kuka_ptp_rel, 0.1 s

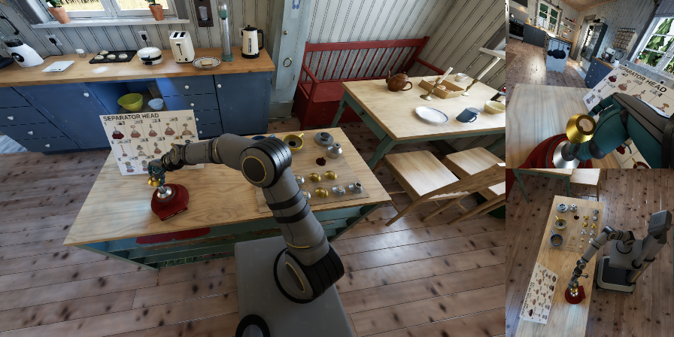R joints -21 42 29 84 25 14 -21, 441 468 178, -19 40 -90, 73 67 14, 35, tips 13 6 104, 12 71 105, 5 37 59. Torso joints 559. Base. Head -8 52. Camera 14 149 724, 61 -9 -79, -15 -99 0

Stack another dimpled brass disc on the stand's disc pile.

PTP_REL {A1 0.53, A2 1.60, A3 0.86, A4 0.06, A5 -0.20, A6 -1.29, A7 -1.00}
GRIP(20.0)
